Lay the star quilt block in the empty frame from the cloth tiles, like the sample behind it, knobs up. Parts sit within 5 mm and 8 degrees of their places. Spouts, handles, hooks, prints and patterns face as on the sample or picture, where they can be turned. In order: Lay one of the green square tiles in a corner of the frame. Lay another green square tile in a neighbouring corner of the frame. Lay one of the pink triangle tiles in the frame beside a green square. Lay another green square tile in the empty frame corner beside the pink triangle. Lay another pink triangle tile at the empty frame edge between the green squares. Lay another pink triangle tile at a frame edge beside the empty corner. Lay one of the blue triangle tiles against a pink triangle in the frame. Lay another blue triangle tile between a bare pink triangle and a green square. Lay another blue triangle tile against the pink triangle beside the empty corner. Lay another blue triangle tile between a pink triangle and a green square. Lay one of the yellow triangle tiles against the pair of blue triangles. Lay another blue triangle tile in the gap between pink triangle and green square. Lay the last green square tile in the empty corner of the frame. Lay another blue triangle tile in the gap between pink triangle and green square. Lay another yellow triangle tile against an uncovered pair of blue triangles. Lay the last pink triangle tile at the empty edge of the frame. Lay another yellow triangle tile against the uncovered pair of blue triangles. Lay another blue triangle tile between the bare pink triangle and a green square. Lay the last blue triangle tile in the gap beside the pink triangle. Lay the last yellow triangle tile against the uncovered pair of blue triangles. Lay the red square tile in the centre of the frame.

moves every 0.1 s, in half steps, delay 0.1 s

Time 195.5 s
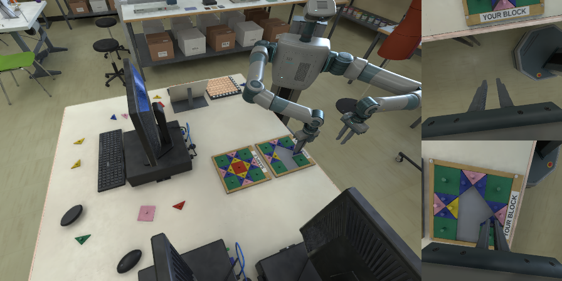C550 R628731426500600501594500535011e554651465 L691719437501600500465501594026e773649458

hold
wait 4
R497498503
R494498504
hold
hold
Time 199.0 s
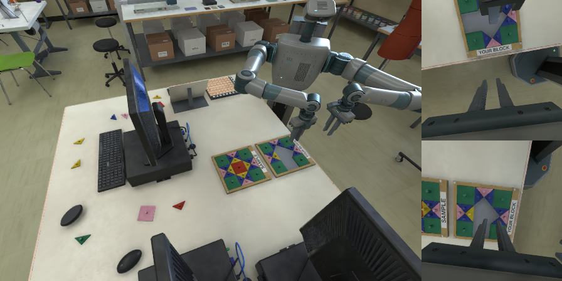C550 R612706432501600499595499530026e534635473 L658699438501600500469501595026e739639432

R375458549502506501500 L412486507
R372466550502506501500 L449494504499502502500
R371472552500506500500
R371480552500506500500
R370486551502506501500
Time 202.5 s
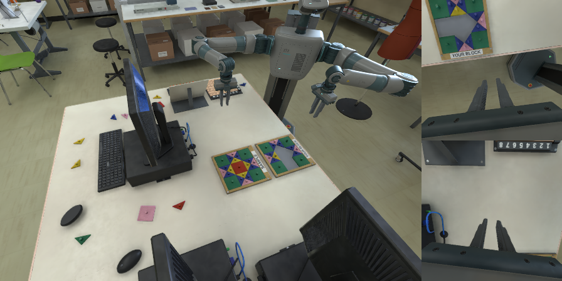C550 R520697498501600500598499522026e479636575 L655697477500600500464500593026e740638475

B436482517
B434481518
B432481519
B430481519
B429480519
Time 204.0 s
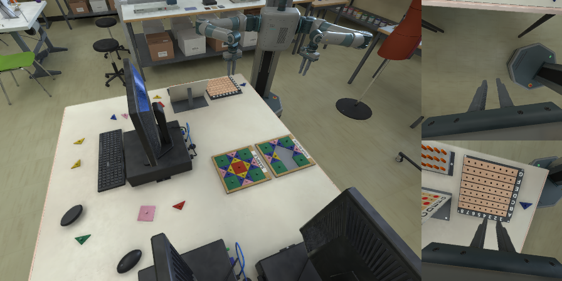C550 R534697586501600500591499541026e479636653 L670697593500600500446501584026e754638608

B453487513
B457488512
B462490510
B468491508
B474493507
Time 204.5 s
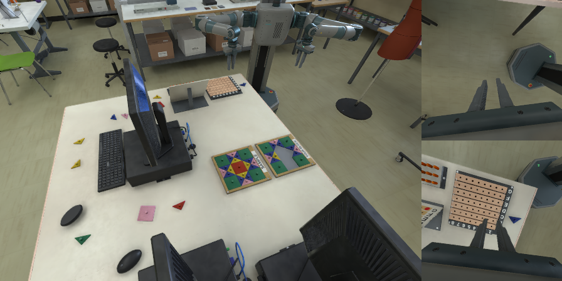C550 R535697606501600500589499545026e477636669 L671697618501600499442501582026e754638635

B480495506
B486496504
B493498502
B498499501
B500497500
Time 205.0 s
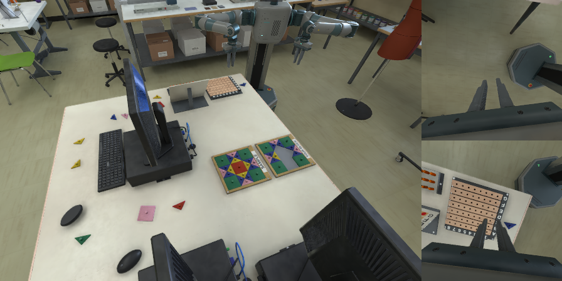C550 R535697613501600500588499547026e476636673 L671697627501600499441501581026e753638643

B501493501
B501488502
B502484503
B502480503
B503477504
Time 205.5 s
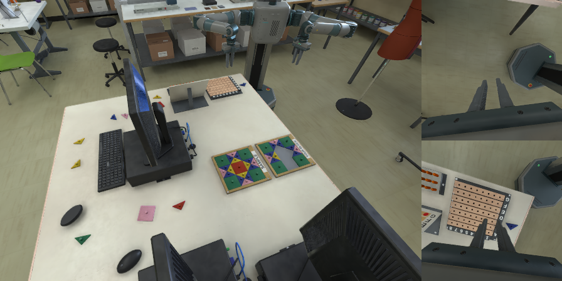C550 R531697611501600500588499547026e470636672 L666697627500600500441501580026e748638643

B503473505
B504469505
B504465505
B504462506
B505458507
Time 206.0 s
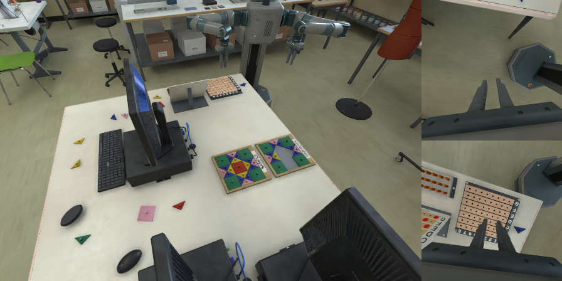C550 R517697608501600500587499549026e455636667 L652697625500600500439500579026e732638644

B506455508
B506452509
B506449509
B506445509
B507442509
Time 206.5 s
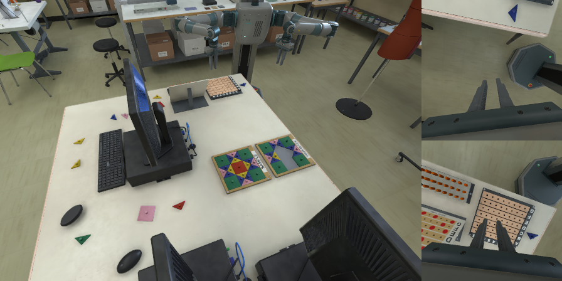C550 R496697601501600500586499552026e431636658 L630697623500600500437500577026e709638644

B507440510
B508438511
B508435511
B508433511
B508432512
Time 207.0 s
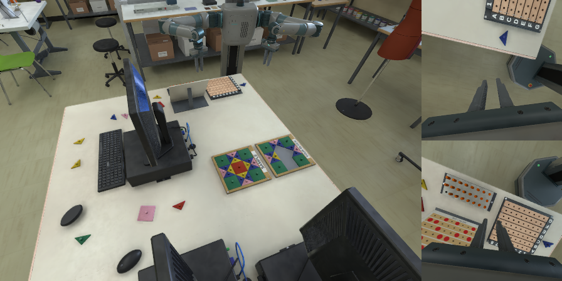C550 R468697592501600500584499555026e400636647 L602697620500600500434500575026e679638644

B509430512
B509428512
B509427512
B509426513
B509425513
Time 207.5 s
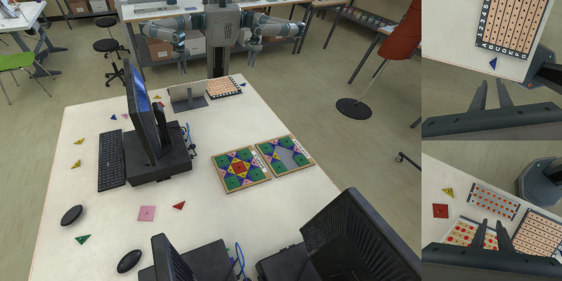C550 R437697581501600500581499559026e367636631 L569697614501600500430501572026e645638641

B509424513
B510423513
B510423513
B510423513
B509424513
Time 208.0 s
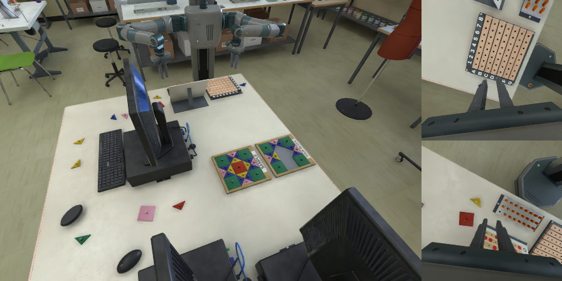C550 R404697566501600500578499563026e331636614 L535697606501600500427501568026e609638637

B509424513
B509425513
B509426512
B509427512
B509428512
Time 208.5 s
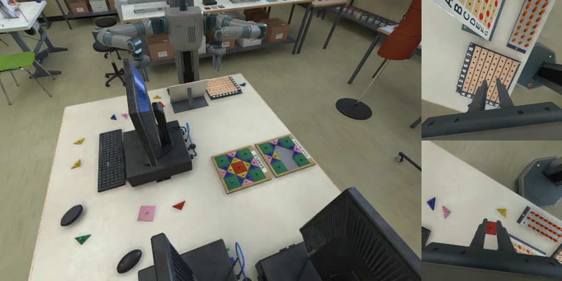C550 R373697551501600500575499566026e298636595 L501697597501600500424501565026e574638632

B509429512
B509431512
B508432512
B508435511
B507437510
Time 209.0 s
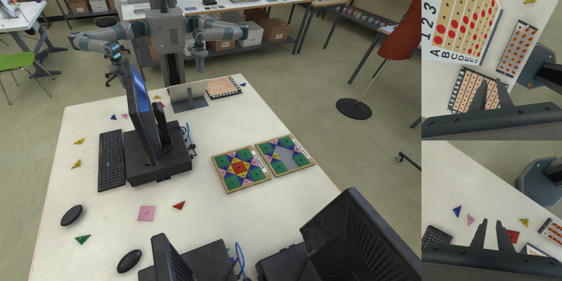C550 R344697535501600501572499569026e268636576 L470697587501600500421501561026e542638625

B507440510
B507442510
B507445510
B507448509
B506451508
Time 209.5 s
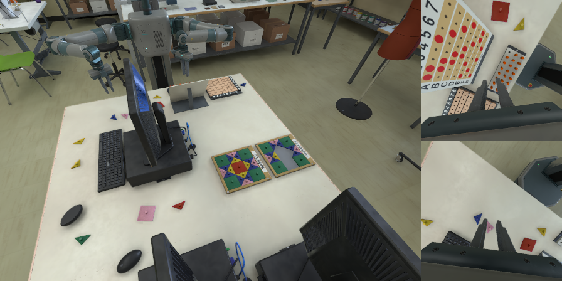C550 R321697521501600501569499572026e244636560 L445697578501600500419501558026e516638619

B505454508
B505457507
B505461507
B504465506
B503468505
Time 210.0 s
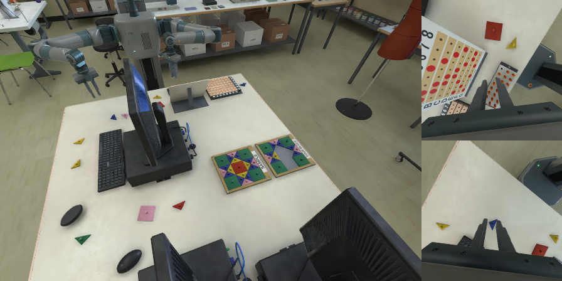C550 R304697510501600501567499574026e226636547 L426697570501600500417501556026e497638613

B503472504
B503476504
B503480504
B502483503
B501487502
